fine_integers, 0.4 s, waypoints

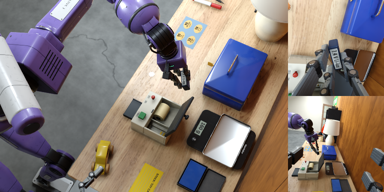R 565 -36 418, 18 98 -7, 98 -18 -4, 128. L 500 484 164, 32 17 -93, 81 46 36, 21. Camera 770 -310 1470, -24 44 -87, 87 48 1
56455,-3633,41791,-14112,-11325,-12734,12792,50002,48371,16381,14740,25083,4610,2135

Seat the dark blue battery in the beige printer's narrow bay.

56496,-3675,41771,-14127,-11324,-12740,12800,46946,41563,17570,8550,27858,2215,0
